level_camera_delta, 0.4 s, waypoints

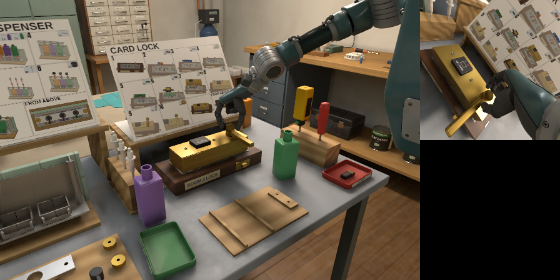R 59 354 838, 0 100 -2, -86 1 51, 35, tips 15 22 124, 24 72 125, 6 72 125, -10 40 62, -21 39 56. Camera 1288, -1 44 90, 100 1 0

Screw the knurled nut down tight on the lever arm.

R480501504500500500501t500500500i500500500m501500500r500500504l500500503
